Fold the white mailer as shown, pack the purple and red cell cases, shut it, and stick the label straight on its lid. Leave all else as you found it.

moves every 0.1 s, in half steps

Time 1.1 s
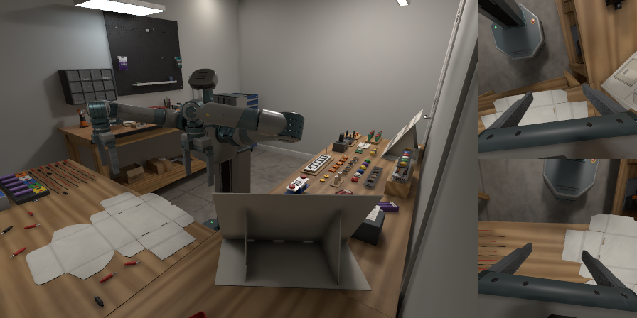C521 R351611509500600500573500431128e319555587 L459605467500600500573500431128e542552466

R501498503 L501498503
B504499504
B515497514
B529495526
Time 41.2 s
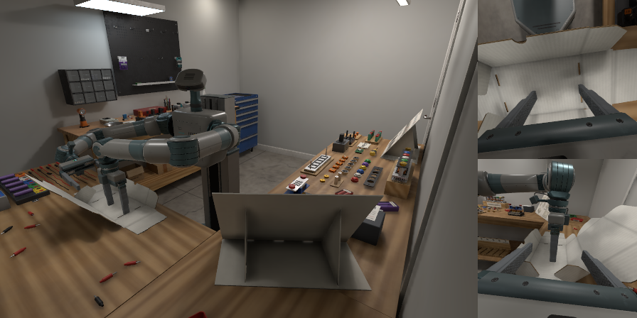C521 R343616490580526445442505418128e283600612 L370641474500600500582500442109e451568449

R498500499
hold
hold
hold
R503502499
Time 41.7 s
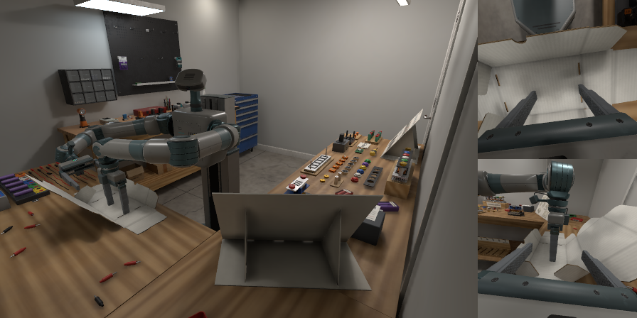C521 R343616490579526445442505419128e283596612 L370641474500600500582500442109e451568449

R503512502502500497500
R504522505505502496500
R502526504506502494500
R504520505
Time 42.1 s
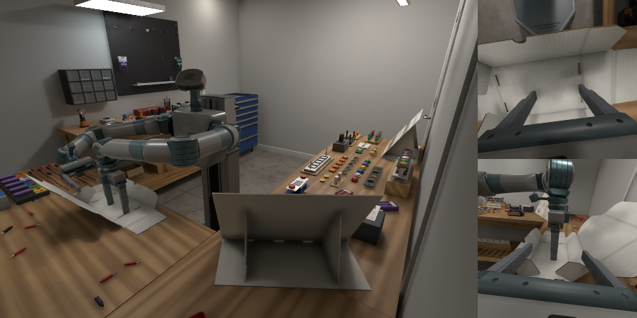C521 R343619491580526445442507419128e283597612 L370641474500600500582500442109e451568449

R518512521
R531506538499500502500
R531512541494500506500
R521516527489500510500
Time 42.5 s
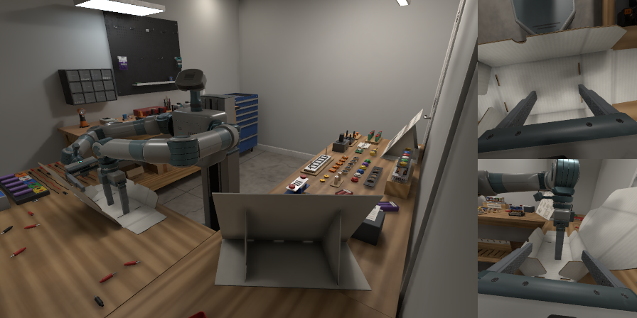C521 R346620495579525444441506419128e283598617 L370641474500600500582500442109e451568449

R509516508490498508500
R502514497494498506479
R501518491
R503522492499500502465
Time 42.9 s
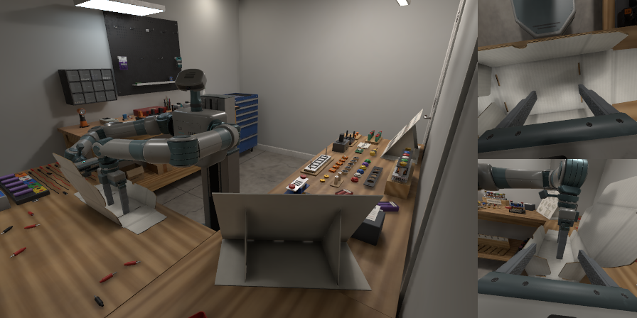C521 R347621496579525444442501419107e283599618 L370641474500600500582500442109e451569449

R504528493501500503500
R506530494501500503491 L505526503
R507532497 L505492503
L505452503
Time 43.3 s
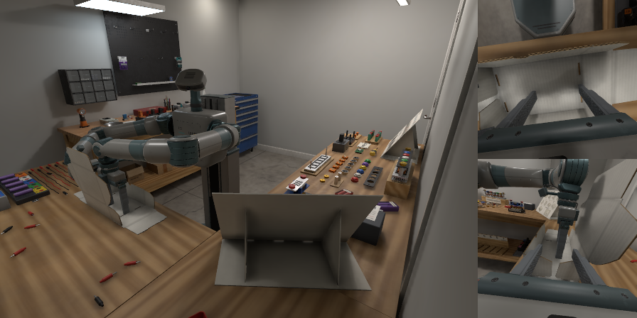C521 R347622495579525443442500419077e283601617 L370641474500600500582500442109e451569449

L509424508
L510404511
L520406517
L533408518502498501500e526444504
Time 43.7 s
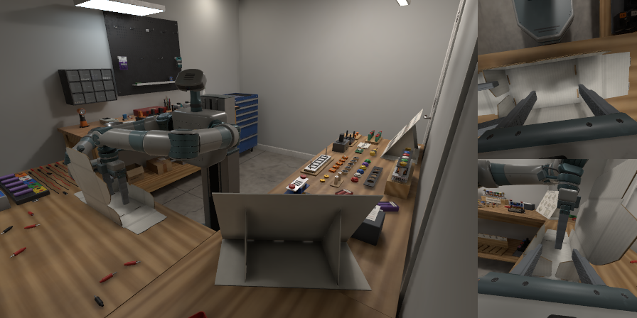C521 R347622495579524443441499419077e283601617 L371630476500600500581500441109e452562450

L553412521511486502500
L571420518524468503492
L589438515541444506500
L600456510557422510481
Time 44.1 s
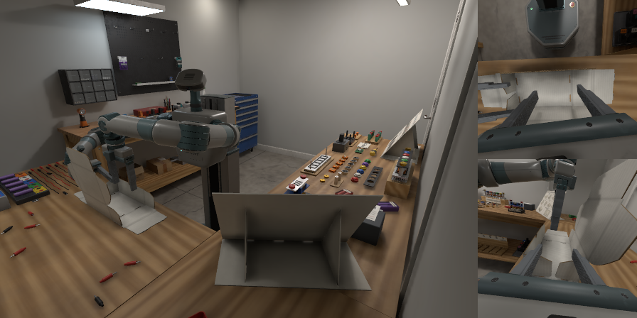C521 R347622495579524443441499419077e283601617 L381616479497600509588507453101e463556448

L607474505569406510500e694558468
Re500500493 L612488501575400511484e719572481
L613504500575398511500e737580501
L613516497575398511484
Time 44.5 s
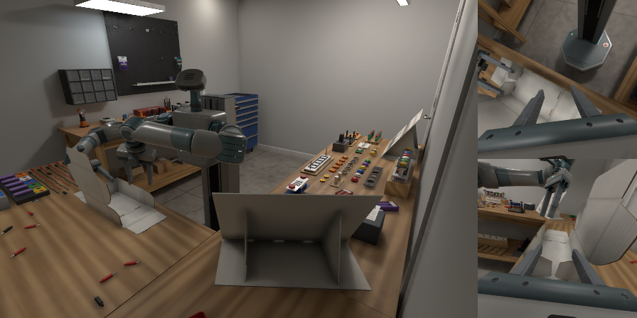C521 R347622495579524443442499419077e283600617 L398613480478589539597521508069e496566444

L607532498575400511500
L600542499575402511484
L581552503569410510500
L558556505559422508489
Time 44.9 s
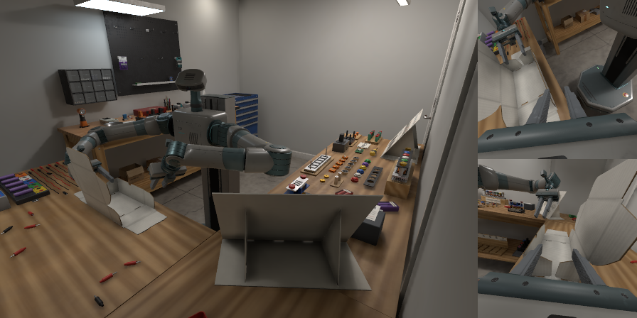C521 R348622495578524443441499419077e283600617 L414618480447568551576511564037e534580453

L534544507539446505500
hold
hold
hold
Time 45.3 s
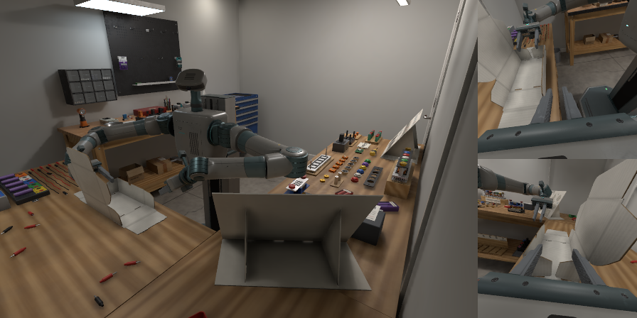C521 R348622494578524443441499419077e283600617 L419624480433557547558501581026e547585461

hold
hold
L478514512495500504500
L457526523489500507500e474502481
L445536532489500507500
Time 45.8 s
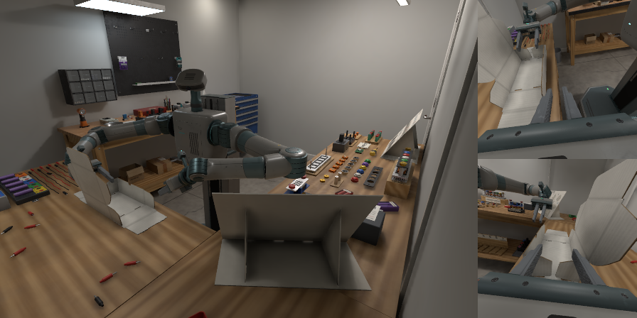C521 R348622494578524443441499419077e283600617 L417626482433557546558503581026e546585460

L447536528
L461530506
L472526480499500502532
L467522466
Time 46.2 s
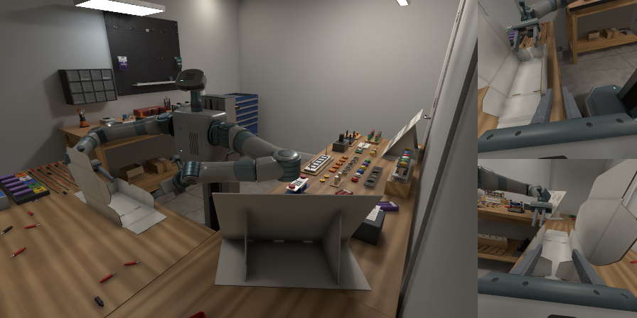C521 R348622494579524443441499419077e283600617 L409631484431558544558507581035e540586456

L454518469500500500540
L435514483
L422512496
L419508509e423496464
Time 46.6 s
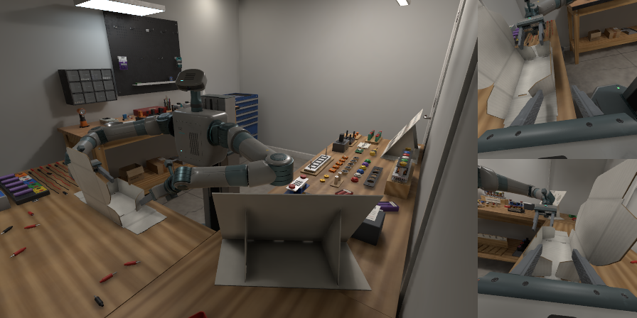C521 R348622494578524443441499419077e283600617 L401633480431557545558507581074e531588452

L423504514500500500482
L436500519
L447498524499500502464
L456498529
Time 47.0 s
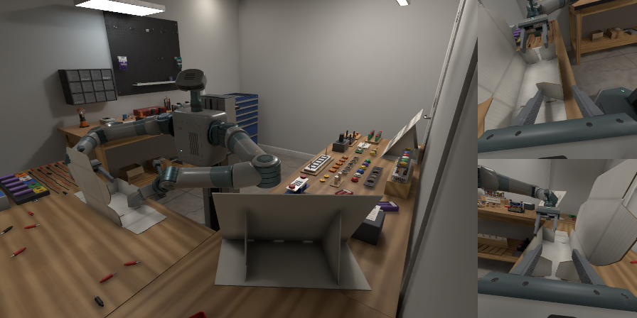C521 R348622494578524443441499419077e283600617 L391634482431557545558507581075e521587448

L466498533500500500460
L478498528500500500484
L491500522500500500483
L499500513
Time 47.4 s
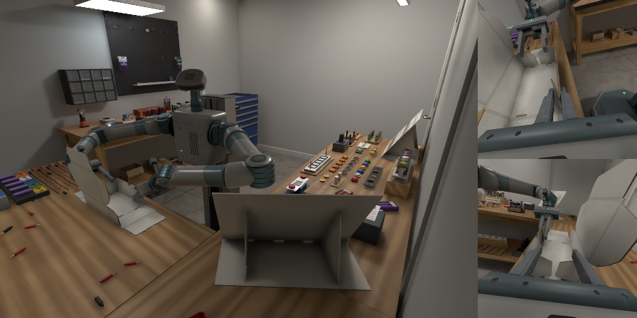C521 R348622494578524443441499419077e283600617 L386634487431557545558507581016e516586446

hold
hold
L500498500
L497494486
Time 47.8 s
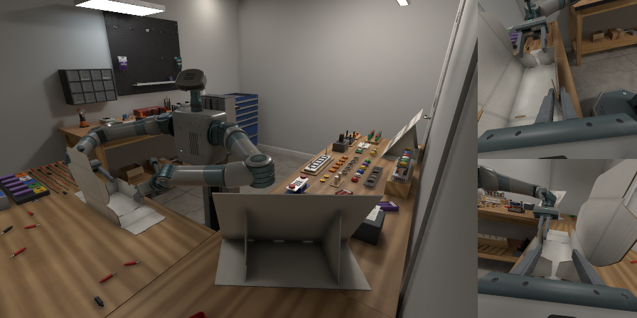C521 R348622494579524443441499419077e283600617 L386634487431557545558507581016e516586446

L497484470500500500530
L513466449
L533448431500500500540
L556442424503500499526
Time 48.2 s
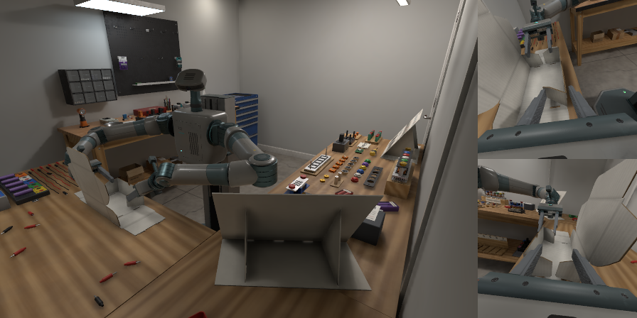C521 R348622495579524443441499419077e283600617 L389629479431557545558507581071e518586447

L571444419506500499500e568488523
L576454401508500498500e559490523
L570462376510500499494
L543478352510500499500
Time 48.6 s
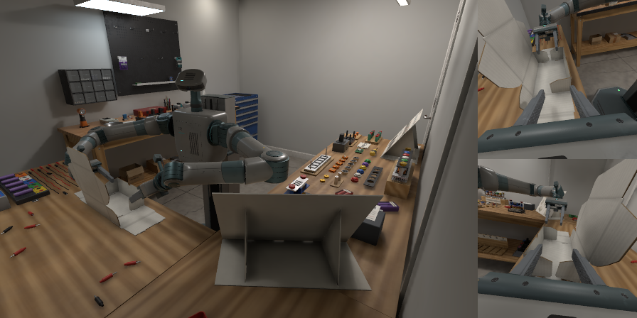C521 R348622495579524443441499419077e283600617 L399622466432556546558504581066e528584451

L508496340511500497485
L462512342511500497500
L424524356511500497485
L398526387508500498500e348516460
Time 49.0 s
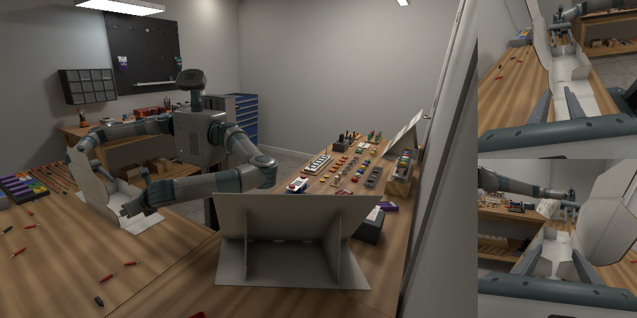C521 R348622495579524443441499419077e283600617 L396622438432553551559497581036e518587447

L394524420504498498490
L417516455501498498500
hold
hold
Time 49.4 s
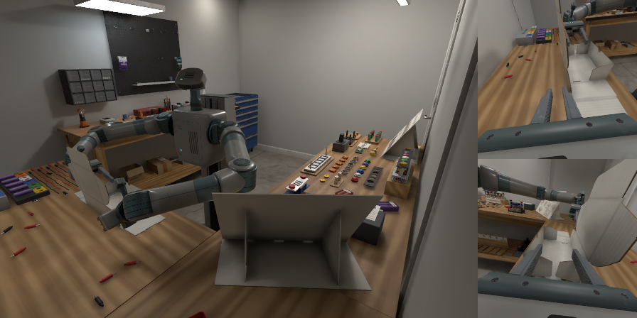C521 R348622494579524443442499419077e283600617 L384625431433553552559496581026e500589443

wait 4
L497500501
hold
hold
L474512515504502498500
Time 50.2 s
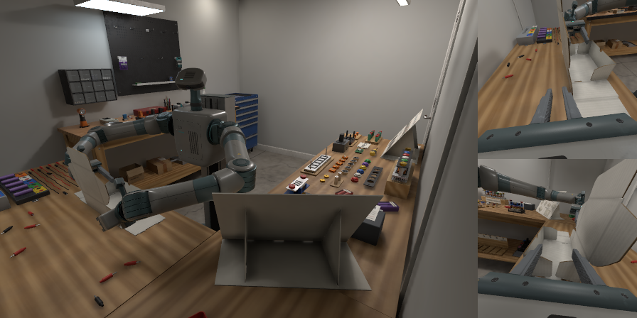C521 R348622495579524443442499419077e283600617 L383625430432553551558496581026e499589443

L453522530505506496500
L440532540506506494500
L449532541
L481528535
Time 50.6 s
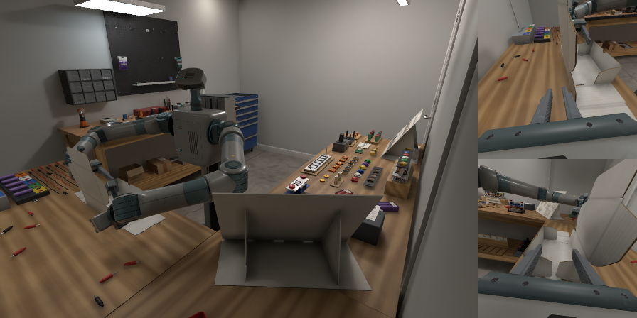C521 R348622495579524443442500419077e283600617 L376629435435553554560492580026e492591442

L511524535500500500532
L524520541
L517518553500500500537
L498516567500500500500
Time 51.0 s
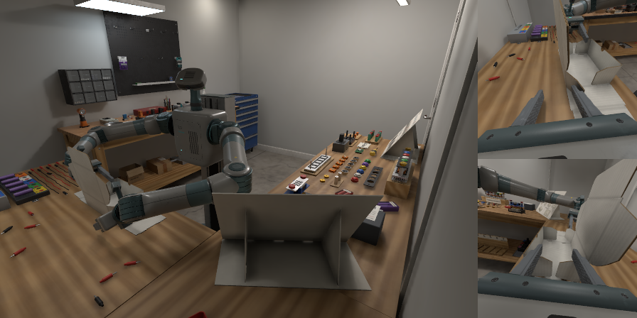C521 R348622495579524443442500419077e283600617 L377632441435553554560492580074e497593443

R501526503 L480512577e509500501
L469508577
L464502569500500500482
L461500556
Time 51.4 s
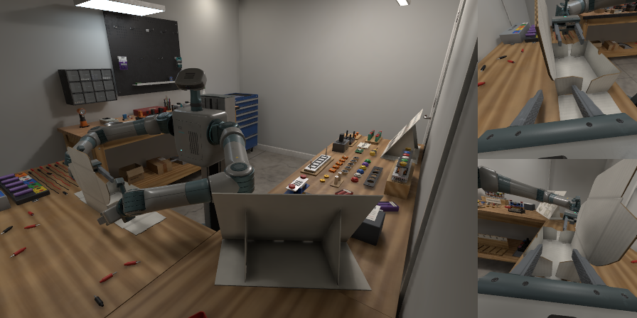C521 R348622495579524443442500419077e283600617 L374634453435553554560492580066e498593443

L459496543500500500473
L458496533
L459498524500500500487
L468500513
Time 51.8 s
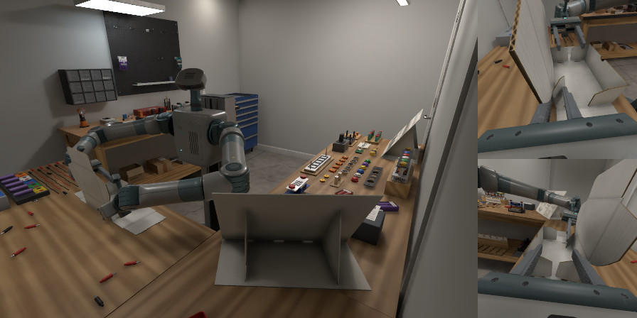C521 R348622495579524443442499419077e283600617 L368634459435553554560492580026e494592443

L478500501500500500489
L489500495
L497500498
L511494505
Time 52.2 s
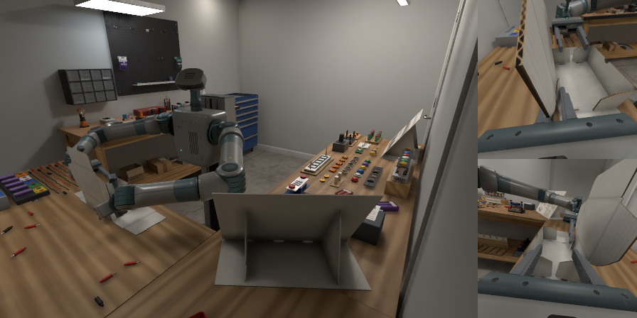C521 R348622495579524443442500419077e283600617 L365634459435553554560492580015e491593442

L529486511500500500531
L554468501
L573454484500500500540e565478505
L579462457502500501526e562478506
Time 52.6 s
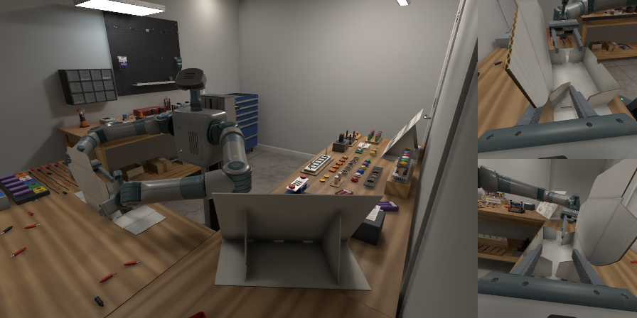C521 R348622495579524443442500419077e283600617 L371630459435553554560492580070e498591443

L577478449503500507500e565498510
L583486495513500532500e603534524
L589476553523498557518e636556540
L561456580523498554500e613540535
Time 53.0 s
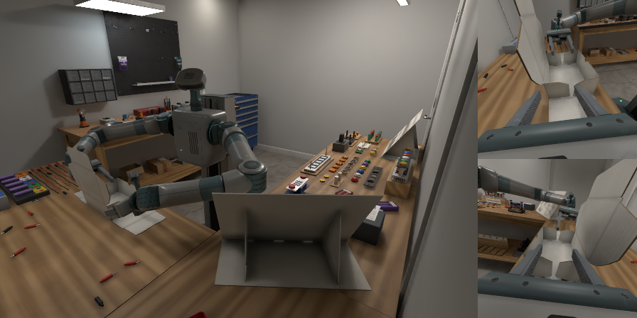C521 R348622495579524443442500419077e283600617 L384626457429542557561496579090e513593446

L514438572516498536512e555512518
L467448557e490494496
L445470551504500505520
L455490538
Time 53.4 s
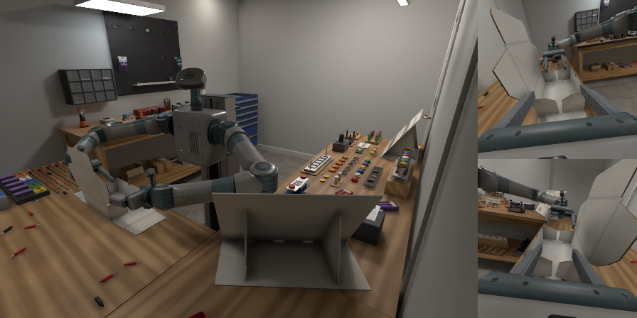C521 R348622494579524443441500419077e283600617 L384619467423527558560500580122e518594448

hold
hold
hold
hold
L501510503
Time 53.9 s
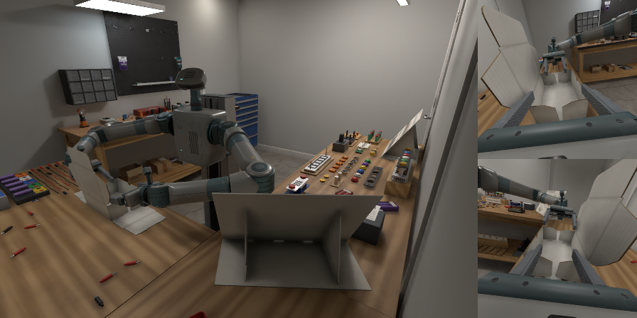C521 R348622495579524443442500419077e283600617 L381618470423526558560500580122e516594447

L502520504500500500504
L502534504
R500520504 L501542503
R495494508 L499536502
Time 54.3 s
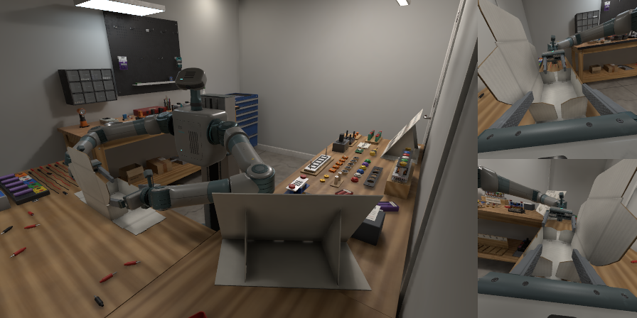C521 R348622495579524443441500419077e283600617 L382621470423525558560499580126e516596447

R487468513
R477460521
R467462527
R456478534 L499528502
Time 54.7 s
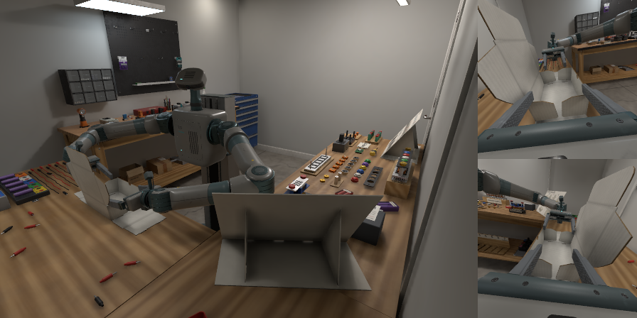C521 R345618497578526444442500419078e283596620 L381622470422524558560500580126e516598448

R447488540 L497528498496500495493
R440494543
R438498544499494506497
R438502544494474529500e496474491
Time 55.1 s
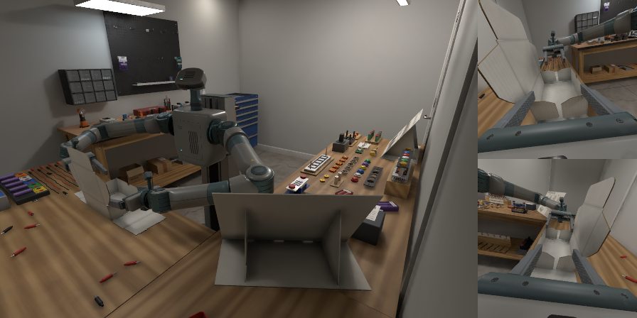C521 R336616504578526444442500419077e283596627 L381622469422524558560500580119e516598447

R439506542490450555496e494456454
R438510539486430576500e493440413
R438516539485422585500e496436401
R437524536485420589500e501436404
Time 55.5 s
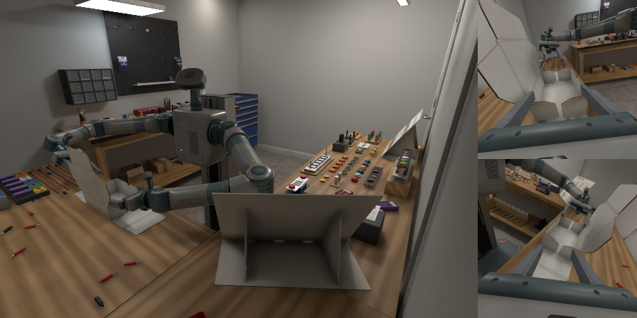C521 R326618510580550466473478406073e282588618 L381622469422524558560500580119e516598447

R438530535483420591497e504434418
R442540532483418591500
R449548529483418591500
R460558522485418592500
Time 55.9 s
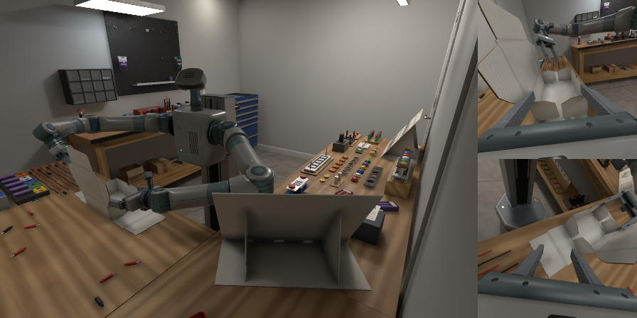C521 R317624516557582490528469409070e282579607 L381622469422524558560500580119e516598447

R472564515485420589497
R486564508486426583500
R499558502486436571500
R507548497491458549500
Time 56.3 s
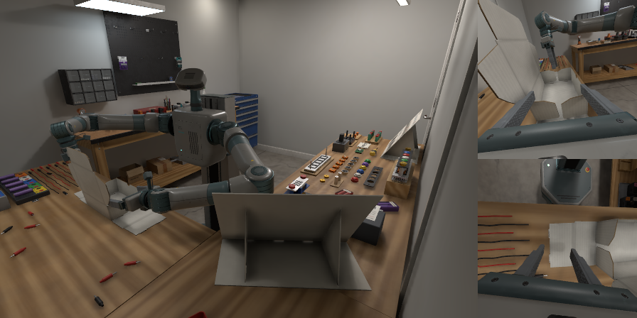C521 R314633518521598498569484429067e283575602 L381622469422524558560500580119e516598447

R510538495e502500485
R510534495496492510500
R510532495499498502500
R514524492
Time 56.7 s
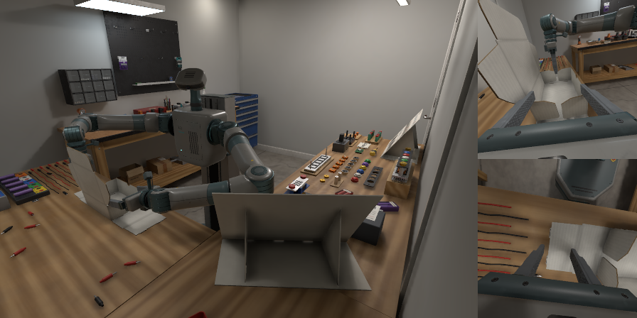C521 R315639517505600496580494440067e284576599 L381622469422524558560500580119e516598447

R516512489
R517504487
R515498488
R511488490
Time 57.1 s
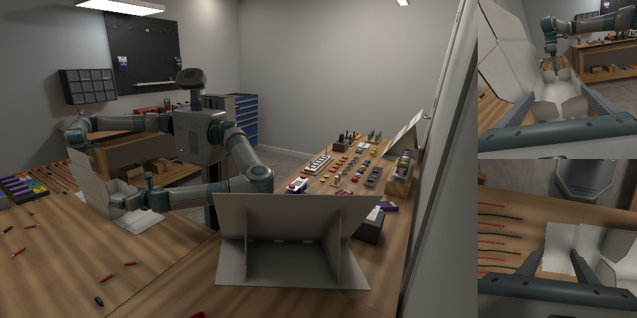C521 R318641516504600497580495440068e284577597 L381622469422524558560500580119e516598447

R511474490
R516456489
R522442483
R535430474492498490500
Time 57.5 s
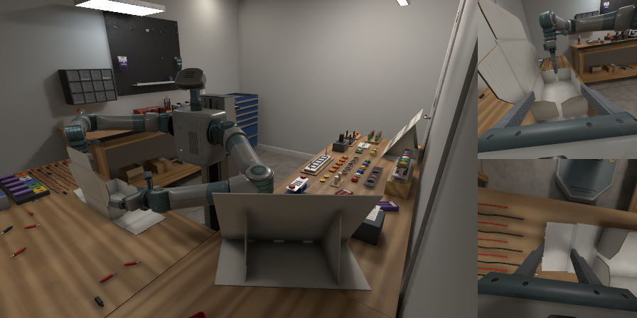C521 R318636515504600497580495440069e285574595 L381622470423524558560500580119e516598447

R547424466487498483500
R560428457481498474500
R569436449477500469500e501494498
R574452445477500469500
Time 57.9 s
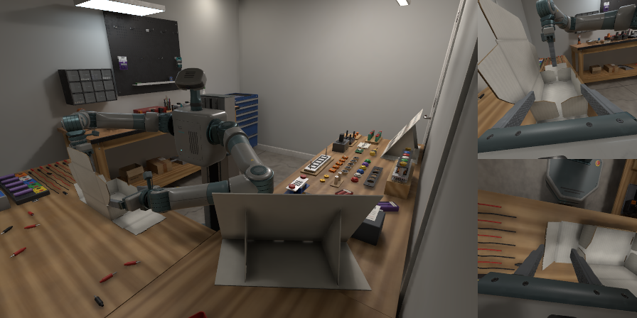C521 R326624510513599491579484441068e286570594 L381622470422524558560500580119e516598447

R566458451477500469500
R509446494479500470500
R444432541479500473471
R395456571482500477500
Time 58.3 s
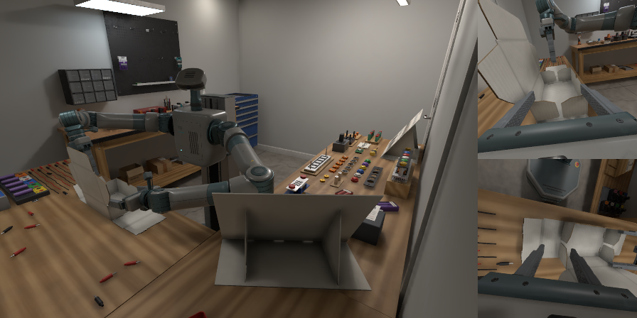C521 R330616506528594480575465444062e284572599 L381622469422524558560500580119e516598447

R381496577484500481463e481536632
R387536569489500484500e489540616
R396560558491500485485
R428604540487500483500
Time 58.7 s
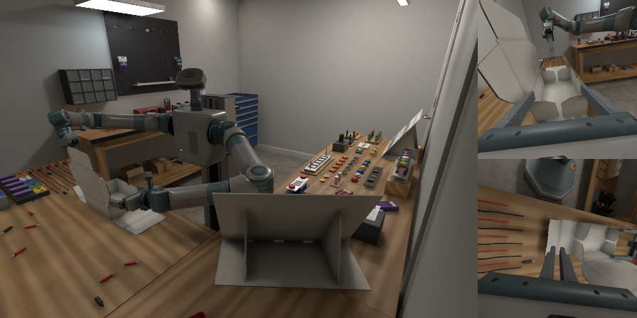C521 R312618518537589472571454447010e282578619 L381622470422524558560500580119e516598447

R468638518483500475490
R515630488476500466500
R547590466469500459500
R564534450467502458500
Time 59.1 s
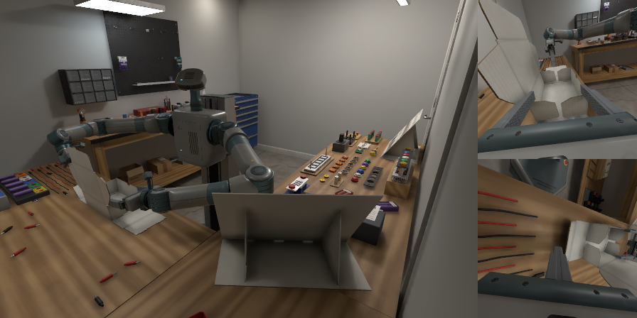C521 R309635519549580465564440452000e282591627 L381622470422524558560500580119e516598447

R570498447469502462520e506546499
R568478448474502465500e504534493
R562472454477500472540
R544480466487500480522
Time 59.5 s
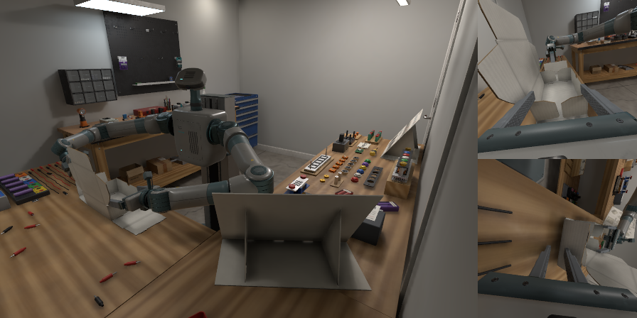C521 R320635511564559452548420465040e283597628 L381622470422524558560500580119e516598447

hold
hold
R505498496498500499500
R504500498
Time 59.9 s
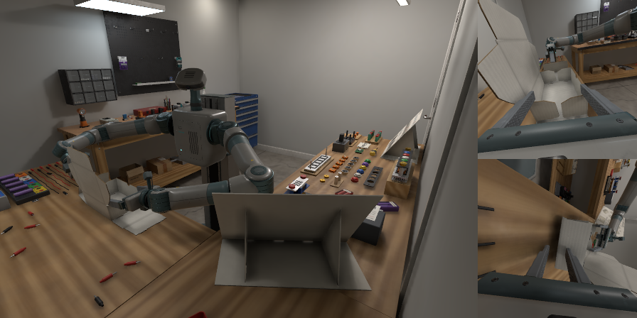C521 R323634508567554450544416467042e283599627 L381622470422524558560500580119e516598447

hold
hold
hold
hold
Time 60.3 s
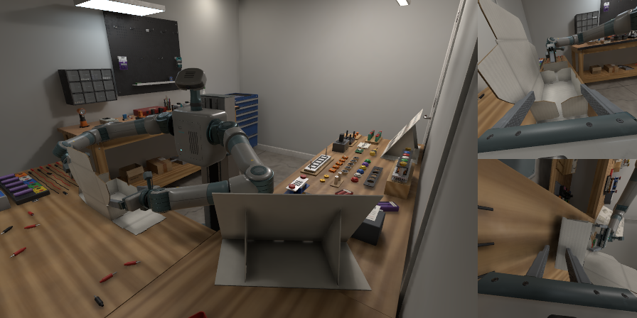C521 R323634508567554450543416468042e283599627 L381622470422524558560500580119e516598447

L502528504498498496504
hold
L502528504
hold
